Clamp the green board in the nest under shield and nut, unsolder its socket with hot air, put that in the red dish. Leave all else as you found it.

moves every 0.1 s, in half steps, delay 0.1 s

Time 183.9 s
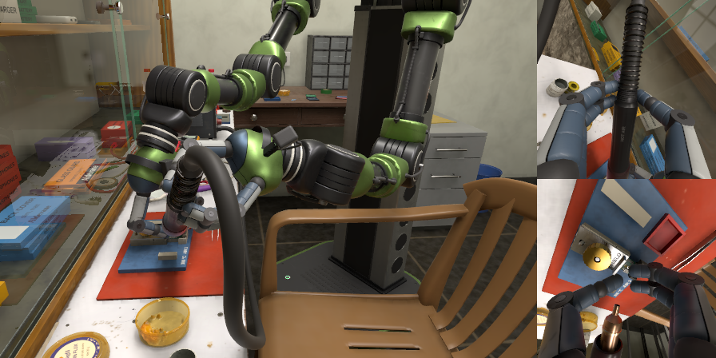C522 R464577386518598493568493573007t500487629i512511631m488511631e497524484 L479541345432513428443428540020t500519645i512483645m488481645e575565448

hold
Rt500500501
Rt500504501i500496500m500496500
Ri500495500m500495500
Rt500505500i500495500m500495500
Rt500501499i500499499m500499499
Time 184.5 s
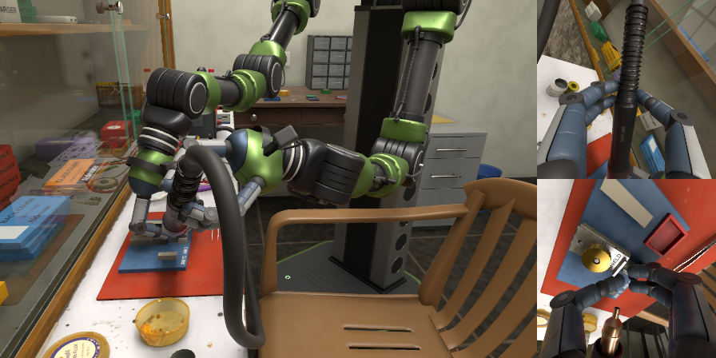C522 R464578386517598493568493573001t500490630i512508631m488509631e497524484 L479541345432513428443428540020t500519645i512483645m488481645e575565448

Rt500503498i500498499m500498499
Rm500498499
Rt500503499
R500494504
R500490504i500499500
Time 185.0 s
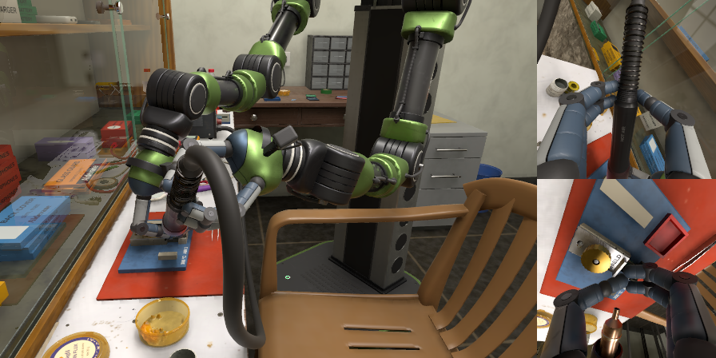C522 R464578386517598493568493573000t500494628i512505630m488505630e497524484 L479541345432513428443428540020t500519645i512483645m488481645e575565448

R498486504
R498482504m500499500
R500478504
R501476507t500501499
R501476512i500499499
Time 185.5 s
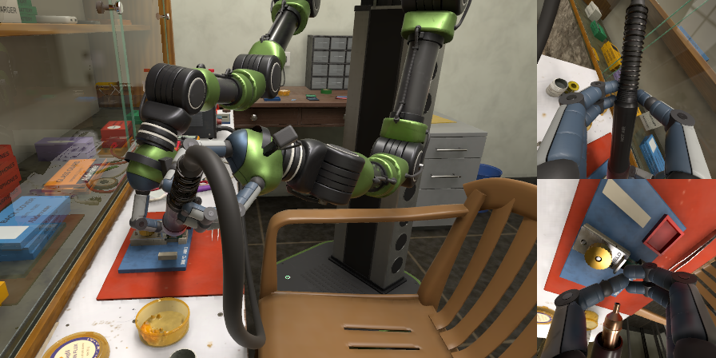C522 R464576386517598493568493573000t500494628i512505630m488505630e497524484 L478541345432513428443428540020t500519645i512483645m488481645e575565448

R501478516
R500486515t500501500
Ri500499500
hold
hold
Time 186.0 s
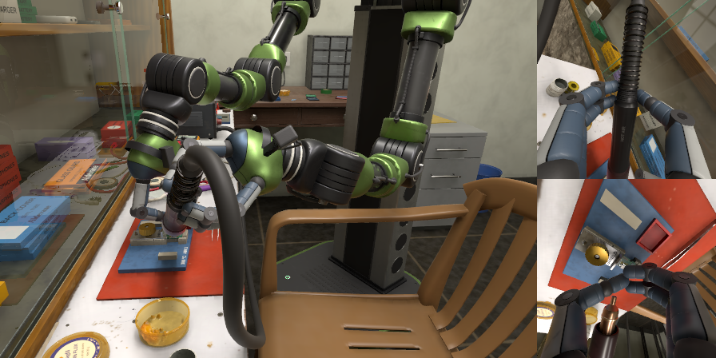C522 R464572388517598493568493573000t500494628i512505630m488505630e497526485 L479541345432513428443428540020t500519645i512483645m488481645e575565448

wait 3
R502494510t500501500i500499500
R501492518t500497500i500503500m500502500
R500490524t500494501i500505501m500505501
R500492524500498500500t500494501i500506501m500506501
R501494518m500505500
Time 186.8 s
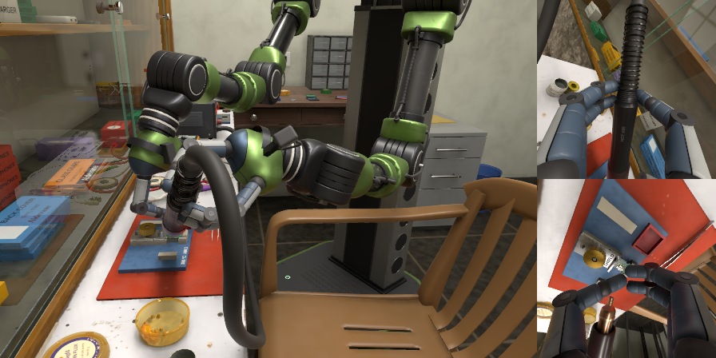C522 R464571390517598493568493573000t500491629i512508631m488508631e497528486 L479541345432513428443428540020t500519645i512483645m488481645e575565448

Rt500498500
hold
hold
Ri500500499
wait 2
L498502508
L496506514
L496512518
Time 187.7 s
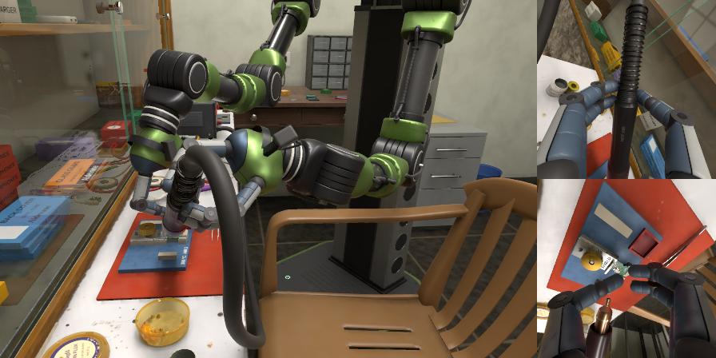C522 R464571391517598493567493574006t500488629i512511630m488511630e497530488 L478541345432513428443428540020t500519645i512483645m488481645e575565448

L495512520
hold
hold
hold
hold
